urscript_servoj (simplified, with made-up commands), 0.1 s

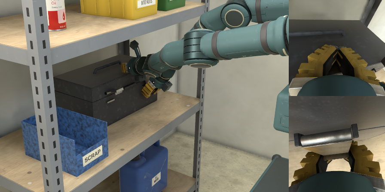R joints -7 94 -37 47 49 10 149, 794 -181 596, 58 -3 -81, -5 -100 0, 18. L joints 4 104 46 37 -18 -18 124, 844 -99 721, 89 -37 -27, -39 -92 0, 0. Torso joints 17. Camera -53 1076 1187, 53 -76 -37, -82 -57 0
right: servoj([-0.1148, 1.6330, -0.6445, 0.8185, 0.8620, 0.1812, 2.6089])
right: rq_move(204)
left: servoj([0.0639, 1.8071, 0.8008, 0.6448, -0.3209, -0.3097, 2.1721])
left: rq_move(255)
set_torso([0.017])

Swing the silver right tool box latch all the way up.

right: servoj([-0.1146, 1.6025, -0.6070, 0.8566, 0.8590, 0.1532, 2.5744])
right: rq_move(231)
left: servoj([0.0609, 1.8199, 0.8018, 0.6285, -0.3273, -0.2999, 2.1762])
left: rq_move(254)
